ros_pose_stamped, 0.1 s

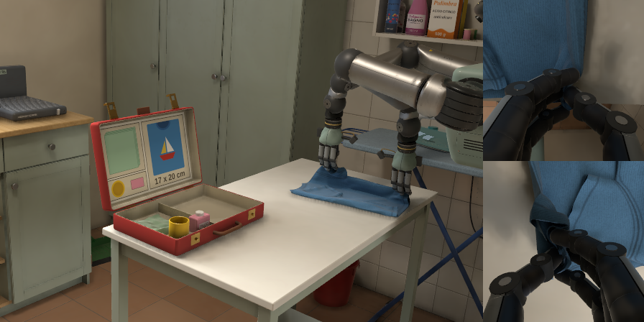R 570 -36 93, 1 -9 -100, -8 99 -9, 1, tips 0 -9 145, 23 -3 144, 0 9 149, -23 -5 144. L 313 -93 55, 1 -16 -99, 8 -98 16, 0, tips 0 9 145, 23 6 144, 0 -8 148, -23 1 144. Base. Camera -353 1699 662, 58 -76 -28, -78 -62 6
right_pose: {position: {x: 0.5704, y: -0.0365, z: 0.0930}, orientation: {x: -0.038, y: 0.998, z: -0.043, w: 0.005}}
right_gripper: {position: 0.0007}
right_thumb: {thumb_x: 0.0000, thumb_y: -0.0094, thumb_z: 0.1453}
right_index: {index_x: 0.0230, index_y: -0.0032, index_z: 0.1440}
right_middle: {middle_x: 0.0000, middle_y: 0.0090, middle_z: 0.1494}
right_ring: {ring_x: -0.0230, ring_y: -0.0049, ring_z: 0.1441}
left_pose: {position: {x: 0.3133, y: -0.0931, z: 0.0549}, orientation: {x: 0.996, y: 0.041, z: 0.000, w: 0.079}}
left_gripper: {position: 0.0000}
left_thumb: {thumb_x: 0.0000, thumb_y: 0.0090, thumb_z: 0.1453}
left_index: {index_x: 0.0230, index_y: 0.0061, index_z: 0.1439}
left_middle: {middle_x: 0.0000, middle_y: -0.0081, middle_z: 0.1482}
left_ring: {ring_x: -0.0230, ring_y: 0.0012, ring_z: 0.1444}
base: {forward: 0.0000, left: 0.0000, turn_left: 0.000}

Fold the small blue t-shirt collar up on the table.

right_pose: {position: {x: 0.5702, y: -0.0279, z: 0.0882}, orientation: {x: -0.043, y: 0.998, z: -0.052, w: 0.002}}
right_gripper: {position: 0.0000}
right_thumb: {thumb_x: 0.0000, thumb_y: 0.0043, thumb_z: 0.1385}
right_index: {index_x: 0.0230, index_y: -0.0037, index_z: 0.1434}
right_middle: {middle_x: 0.0000, middle_y: -0.0060, middle_z: 0.1431}
right_ring: {ring_x: -0.0230, ring_y: -0.0055, ring_z: 0.1438}
left_pose: {position: {x: 0.3125, y: -0.0882, z: 0.0543}, orientation: {x: 0.995, y: 0.041, z: 0.000, w: 0.091}}
left_gripper: {position: 0.0002}
left_thumb: {thumb_x: 0.0000, thumb_y: -0.0047, thumb_z: 0.1387}
left_index: {index_x: 0.0230, index_y: 0.0058, index_z: 0.1438}
left_middle: {middle_x: 0.0000, middle_y: 0.0044, middle_z: 0.1433}
left_ring: {ring_x: -0.0230, ring_y: 0.0012, ring_z: 0.1443}
